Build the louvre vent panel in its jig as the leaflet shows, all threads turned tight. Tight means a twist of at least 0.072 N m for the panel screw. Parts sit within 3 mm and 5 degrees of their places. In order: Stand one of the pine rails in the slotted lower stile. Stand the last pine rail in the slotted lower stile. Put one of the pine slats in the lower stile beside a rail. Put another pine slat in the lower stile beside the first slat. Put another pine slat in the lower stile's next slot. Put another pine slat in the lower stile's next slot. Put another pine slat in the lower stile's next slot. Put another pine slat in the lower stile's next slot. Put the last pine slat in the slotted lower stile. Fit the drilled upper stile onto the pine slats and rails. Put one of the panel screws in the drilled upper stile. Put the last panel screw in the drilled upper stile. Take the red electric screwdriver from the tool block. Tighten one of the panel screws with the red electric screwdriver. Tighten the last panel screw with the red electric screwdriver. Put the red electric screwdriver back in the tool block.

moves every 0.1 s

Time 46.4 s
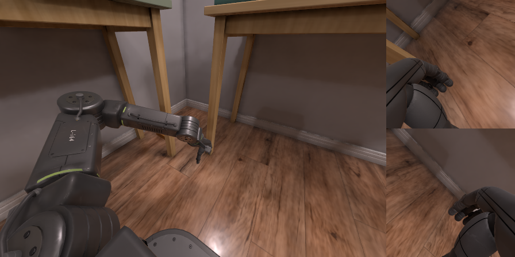C536 R638576275507599512547486587066t513500604i517579606m504579605r489579602l477577591e621562179 L510610344495599490438489422067t513500604i518421605m504421605r489421602l476420590e424545326 E533536

L434534514495505503500
L434534515495504503500
L435534515495504503500
L435534515495504503500
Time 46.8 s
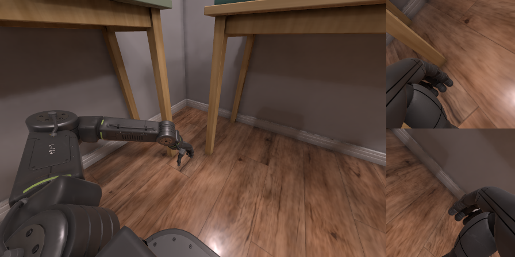C536 R638575275507599512547486587066t513500604i517579606m504579605r489579602l477577591e621562179 L489621349492598484435483426067t513500604i518421605m504421605r489421602l476420590e408554316 E533536

L434535515495505503500
L434534515495505503500
L434534515495505503500
L434534515496504503500
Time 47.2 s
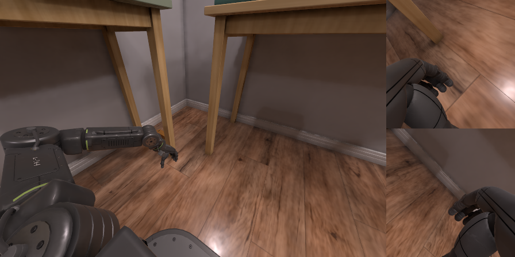C536 R638575275507599512547486587066t513500604i517579606m504579605r489579602l477577591e621562180 L469632354488597479431477431067t513500604i518421605m504421605r489421602l476420590e399560307 E533536

L434534515496504503500
L438532514496504503500
L443529513496504502500
L454523511497503502500
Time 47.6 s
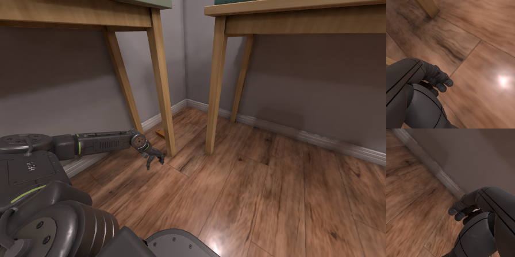C536 R638575275507599512547486587066t513500604i517579606m504579605r489579602l477577591e621562180 L449642358485596474429472435067t513500604i518421605m504421605r489421602l476420590e396562303 E533536

L465517508498503502500
L479510505
L489505502
hold
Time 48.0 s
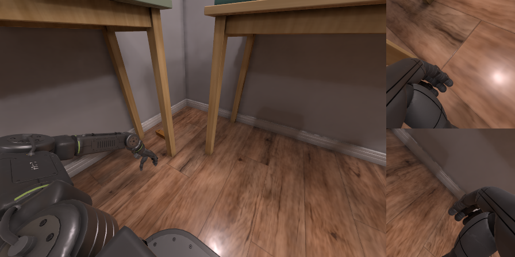C536 R638575275507599512547486587066t513500604i517579606m504579605r489579602l477577591e621562180 L440647360483595473428469438067t513500604i518421605m504421605r489421602l476420590e397562304 E533536

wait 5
L501499500
hold
hold
L501500500
hold
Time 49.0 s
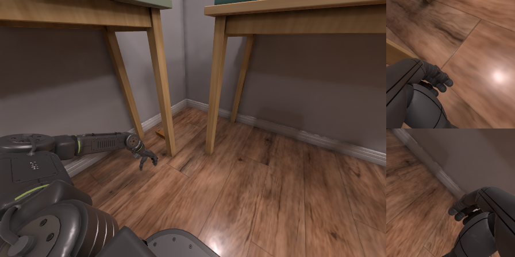C536 R638575275507599512547486587066t513500604i517579606m504579605r489579602l477577591e621562180 L440647360483595473428469438067t513500604i518421605m504421605r489421602l476420590e397562304 E533536

hold
hold
L500499500
B505503502
B515507505
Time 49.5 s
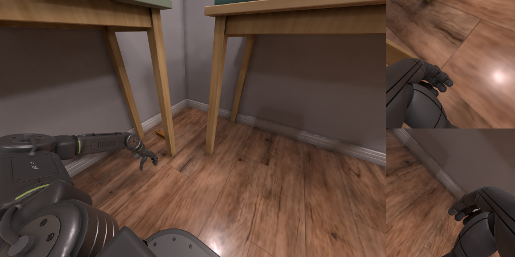C536 R638575276507599512547486587066t513500604i517579606m504579605r489579602l477577591e621562180 L440647361483595473428469438067t513500604i518421605m504421605r489421602l476420590e397562304 E533536

B526512509
B536517512
B544521515
B550524517
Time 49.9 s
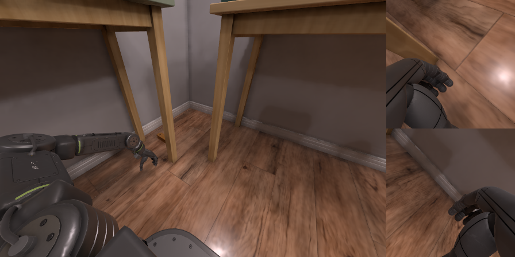C536 R638576276507599512547486587066t513500604i517579606m504579605r489579602l477577591e621562180 L440647361483595473428469438067t513500604i518421605m504421605r489421602l476420590e397562304 E533536

B555527519
B558529520
B560529520
B559529520
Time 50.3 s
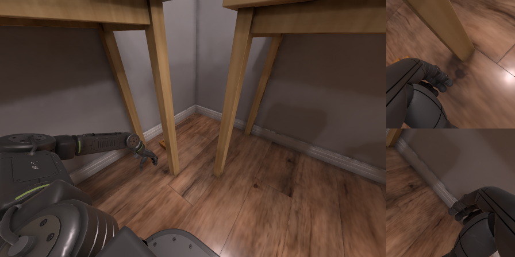C536 R638576275507599512547486587066t513500604i517579606m504579605r489579602l477577591e621562180 L440647360483595473428469438067t513500604i518421605m504421605r489421602l476420590e397562304 E533536

B556527519
B551525518
B545522516
B537518513
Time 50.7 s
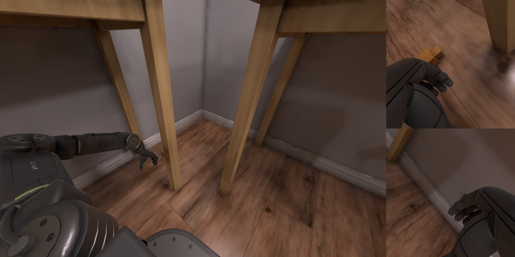C536 R638576275507599512547486587066t513500604i517579606m504579605r489579602l477577591e621562179 L440647360483595473428469438067t513500604i518421605m504421605r489421602l476420590e397562304 E533536

B528513509
B518508506
hold
hold
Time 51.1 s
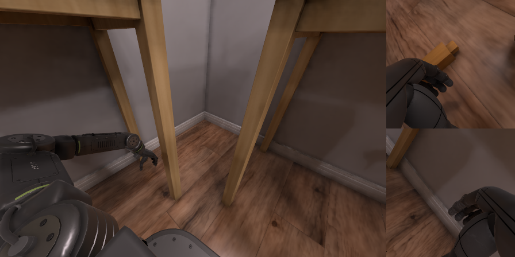C536 R638575275507599512547486587066t513500604i517579606m504579605r489579602l477577591e621562179 L440647360483595473428469438067t513500604i518421605m504421605r489421602l476420590e397562303 E533536

hold
hold
hold
hold
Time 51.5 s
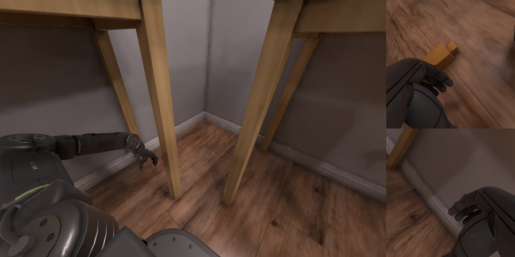C536 R638575275507599512547486587066t513500604i517579606m504579605r489579602l477577591e621562180 L440647360483595473428469438067t513500604i518421605m504421605r489421602l476420590e397562304 E533536

L506502507502500498500
L512505515504500496500
L518509524505499494500
L521511529506499493500
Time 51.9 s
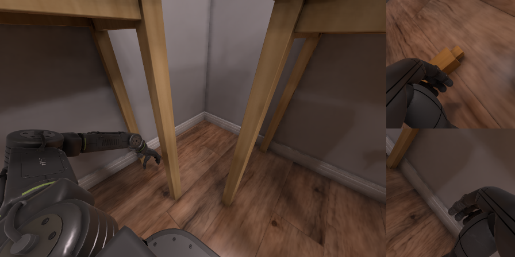C536 R638576275507599512547486587066t513500604i517579606m504579605r489579602l477577591e621562180 L444649365487596476427474437067t513500604i518421605m504421605r489421602l476420590e399561307 E533536

L523512532507499493500e524504525
L524513533508499493500
L525513533508499492500
L526513533508499492500
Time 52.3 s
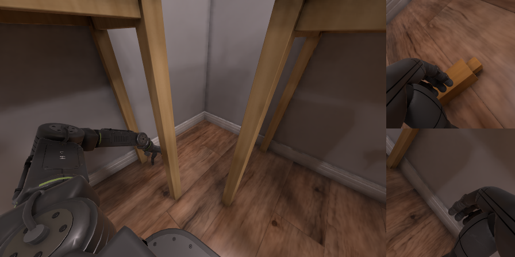C536 R638575275507599512547486587066t513500604i517579606m504579605r489579602l477577591e621562180 L452652376495598483426485435067t513500604i518421605m504421605r489421602l476420590e407562315 E533536

L526513533508499492500
L525513532508499492500
L521512528507499493500
L517510522506499494500
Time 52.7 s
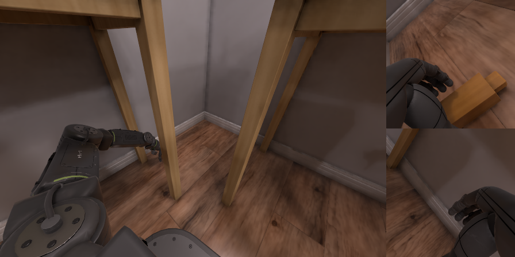C536 R638575275507599512547486587066t513500604i517579606m504579605r489579602l477577591e621562180 L460656386503600491426496433067t513500604i518421605m504421605r489421602l476420590e415567321 E533536

L511506514
hold
hold
hold
hold
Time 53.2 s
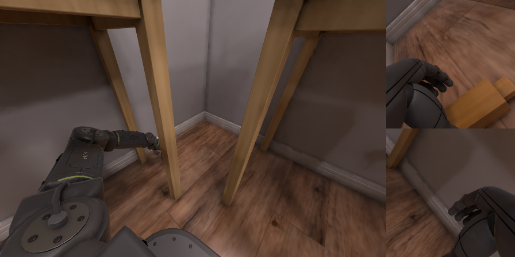C536 R638575275507599512547486587066t513500604i517579606m504579605r489579602l477577591e621562180 L462658388506600493426500433067t513500604i518421605m504421605r489421602l476420590e418570323 E533536

L501507501t500497500i500503500m500503500r500503500l500502501
L501515501501500500500t500494500m500502500r500504500l501503501
L502522502t501478499i500511500m500506500r500504500e509521499
L502524501t500498500i500501500m500501500e510525499
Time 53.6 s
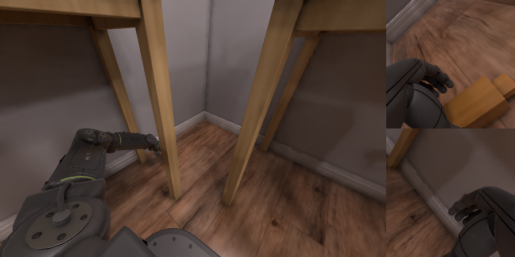C536 R638575275507599512547486587066t513500604i517579606m504579605r489579602l477577591e621562180 L462661389506600494426500433056t513493605i518426605m504424605r489424602l477423591e420573323 E533536

L501524501i500501500m500502500e510526498
L501522501i500497500e510523498
L501516500
Lt500501500
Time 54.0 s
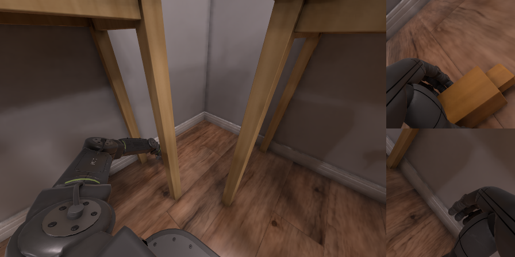C536 R638576275507599512547486587066t513500604i517579606m504579605r489579602l477577591e621562179 L463669389506600494426500433057t513495604i518426605m504426605r489425602l477423591e423581322 E533536

hold
hold
hold
hold
Lt500495500i500505500m500505500r500505500l500507501
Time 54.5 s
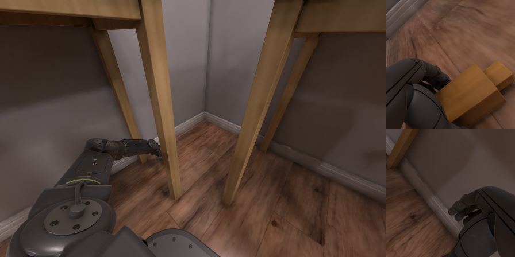C536 R638575275507599512547486587066t513500604i517579606m504579605r489579602l477577591e621562179 L463670389506600494426500433057t513496604i518426605m504426605r489425602l477424591e423582322 E533536

L500499500500499499500
Lt500495500m500505500r500505500
Lt500495500i500505500m500505500r500505500l499504500
L500499500501500500500t500496500i500505500m499505500r500505500
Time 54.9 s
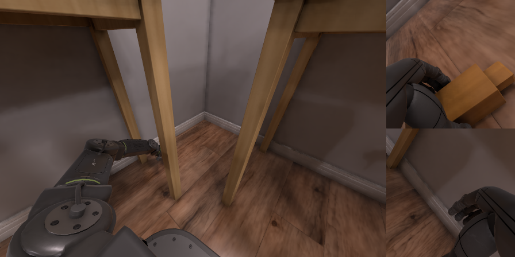C536 R638575275507599512547486587066t513500604i517579606m504579605r489579602l477577591e621562179 L463670389506600494426501432045t513490604i518432605m504433605r489432602l477432592e423582322 E533536

Lt500496500i500505500m499505500r500505500l500503500
Lt500501500i500505500m499500500r500505500l500503500
L500499500500500500500t500490499m500501500r500505500l500504500
Lt502471493i500513497m501506498r500503500
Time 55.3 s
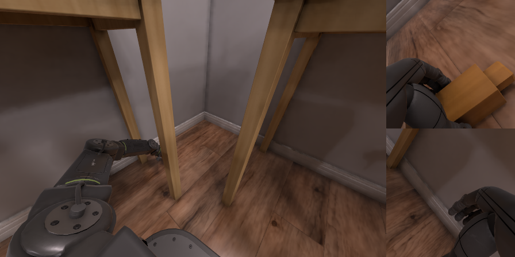C536 R638575275507599512547486587066t513500604i517579606m504579605r489579602l477577591e621562179 L463670389506600494426501432042t513489605i518435606m503434605r489436602l477436592e423582322 E533536

L500498500t504455483i499521494m501512497r500505499
L500490500t504454480i499524493m501512497r501507498l500502500
L500481500t504454479i499527492m500515496
L497472497499500501500i500528491l501502500
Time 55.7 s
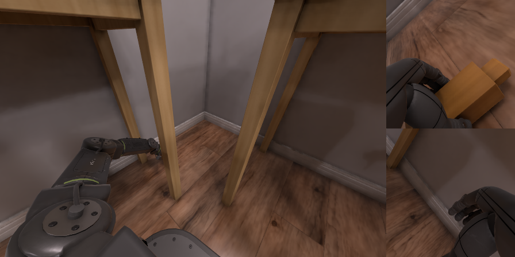C536 R638575275507599512547486587066t513500604i517579606m504579605r489579602l477577591e621562179 L463667389506600494426501432038t515486604i516435605m503435605r490436602l476437592e422580322 E533536

L494468493498500502500l501502500
L488470485497500503500t502455479l501502500
L483475479495501505500
L479480473494501506500
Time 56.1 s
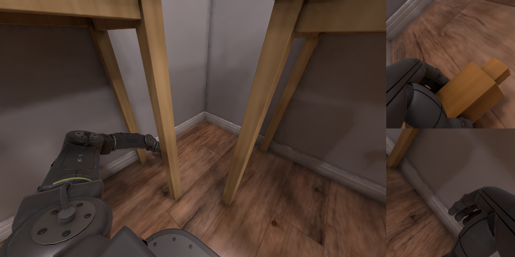C536 R638575275507599512547486587066t513500604i517579606m504579605r489579602l477577591e621562179 L459658385502600491426495433038t516486605i516435605m503436605r490437602l477438592e415572320 E533536

L477483471493501507500
L476484470493501507500t501454478
L476485469493501507500
L476485469493501507500
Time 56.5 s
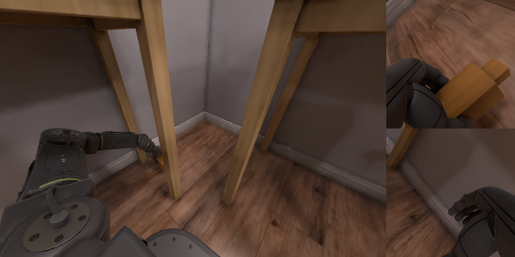C536 R638575275507599512547486587066t513500604i517579606m504579605r489579602l477577591e621562179 L451653375494599484426485434038t515486605i516435605m503436605r490437602l477438592e407566315 E533536

L476485469493501507500t500454478
L476485469493500507500
L476485470493500507500
L479487474494500506500
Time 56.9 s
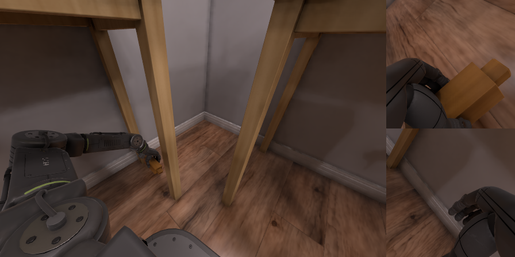C536 R638575275507599512547486587066t513500604i517579606m504579605r489579602l477577591e621562180 L443649365487596477428475436038t514486605i516435605m503436605r490436602l477437592e400562308 E533536

L483489479495501505500
L489493487496501503500
L495496493
Lt500454478r500506499l500501500
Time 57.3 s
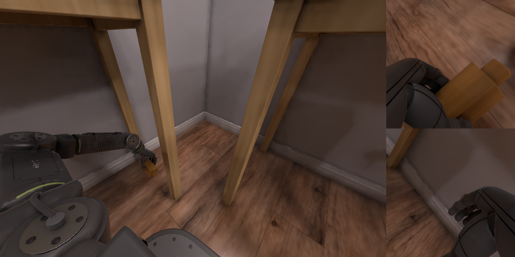C536 R638575275507599512547486587066t513500604i517579606m504579605r489579602l477577591e621562180 L440647361484595473428470437038t514486605i516435605m503436605r490436602l477437592e397561304 E533536

hold
hold
hold
B495497498
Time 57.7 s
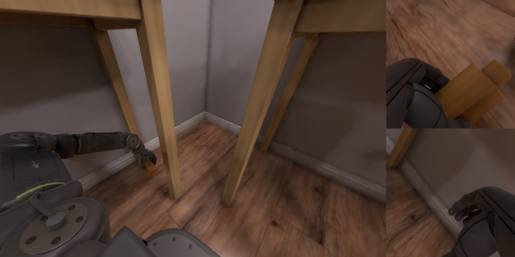C536 R638575275507599512547486587066t513500604i517579606m504579605r489579602l477577591e621562180 L440647361483595473428470438038t512486604i516435605m503435605r489436602l477436592e397561304 E533536

B485493495
B474487492
B465483489
B457479486
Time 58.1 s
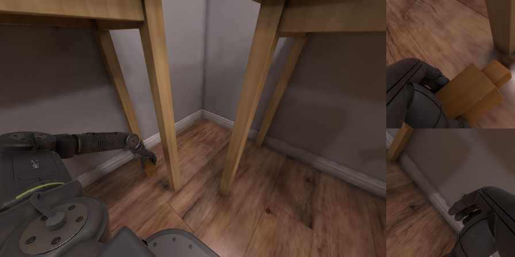C536 R638575275507599512547486587066t513500604i517579606m504579605r489579602l477577591e621562182 L440647361483595473428470438038t512486604i516435605m503435605r489436602l477436592e397561306 E533536

B450476483
B445473481
B442471480
B440471480
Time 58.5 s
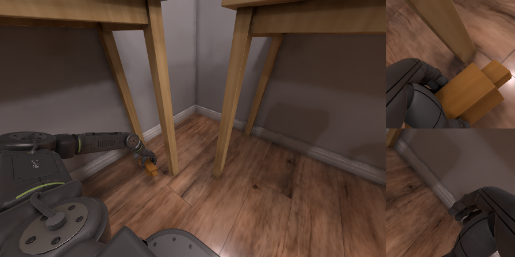C536 R638575275507599512547486587066t513500604i517579606m504579605r489579602l477577591e622562184 L440647361483595473428470438038t512486604i516435605m503435605r489436602l477436592e397561307 E533536

B440471480
B443472481
B447474483
B453478485
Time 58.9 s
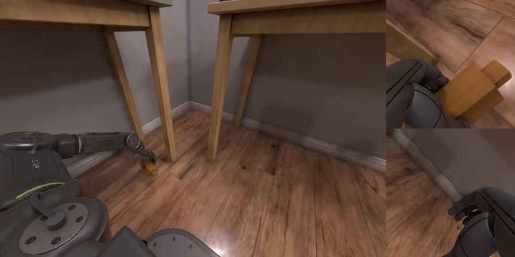C536 R638576276507599512547486587066t513500604i517579606m504579605r489579602l477577591e622562183 L440647361483595473428470438038t512486604i516435605m503435605r489436602l477436592e397561307 E533536

B461481487
B470485489
Lt502454479l499502500 B480490493
B490495497
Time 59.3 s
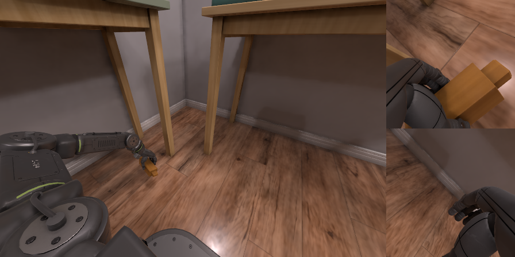C536 R638575276507599512547486587066t513500604i517579606m504579605r489579602l477577591e621562181 L440647361483595473428470438038t512486604i516435605m503435605r489436602l476436592e397561305 E533536

hold
hold
Ll500503500
hold
hold
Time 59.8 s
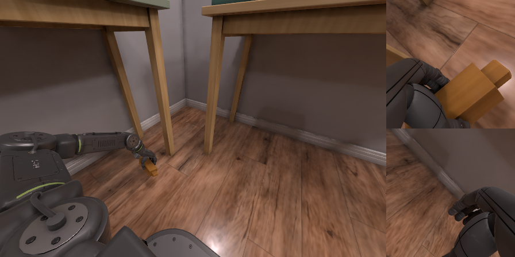C536 R638575275507599512547486587066t513500604i517579606m504579605r489579602l477577591e621562180 L440647361483595473428470438038t512486604i516435605m503435605r489436602l476436592e397561304 E533536

L509494498501499500500
L520488495502499499500
L535480491503498499500
L547474489504497498500
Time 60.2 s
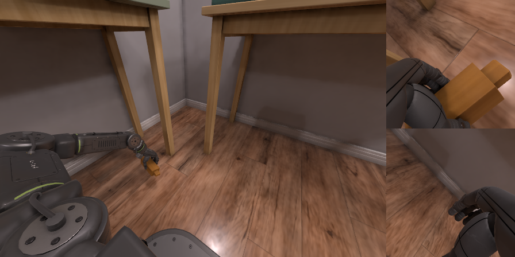C536 R638575275507599512547486587066t513500604i517579606m504579605r489579602l477577591e621562180 L445644360484595474428471436038t512486604i516435605m503435605r489436602l476437592e397560304 E533536

L556469486504496498500
L561466485505496497500
L564465484505495497500
L565464484505495497500
